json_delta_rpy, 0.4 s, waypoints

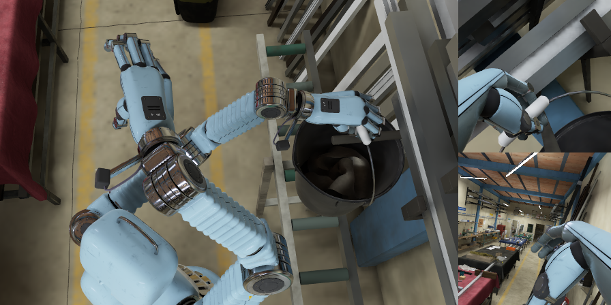R 257 156 2031, -9 64 -76, 68 60 42, 108, tips 16 23 126, 25 155 127, 7 155 127, -11 156 122, -28 156 103. L 594 -207 1766, 22 -29 -93, -56 75 -36, 0, tips 16 -84 123, 24 -91 127, 6 -91 126, -11 -87 121, -28 -93 106. Camera 86 -255 2686, 28 25 -93, 64 -77 -2

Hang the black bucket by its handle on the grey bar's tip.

{"right": {"position": {"x": -0.3, "y": 0.6, "z": 0.0}, "middle": {"middle_x": 0.0, "middle_y": -0.1, "middle_z": 0.0}, "ring": {"ring_x": 0.0, "ring_y": -0.1, "ring_z": 0.0}}, "left": {"position": {"x": -4.6, "y": 1.1, "z": -12.8}, "rotation": {"roll": 0.0, "pitch": 0.0, "yaw": -0.6}, "thumb": {"thumb_x": 1.6, "thumb_y": -11.3, "thumb_z": -5.6}, "index": {"index_x": -2.4, "index_y": 10.4, "index_z": -4.4}, "middle": {"middle_x": -0.3, "middle_y": 3.4, "middle_z": -1.7}, "ring": {"ring_x": 0.0, "ring_y": 0.1, "ring_z": 0.0}, "little": {"little_x": 0.6, "little_y": 1.2, "little_z": -0.4}}}
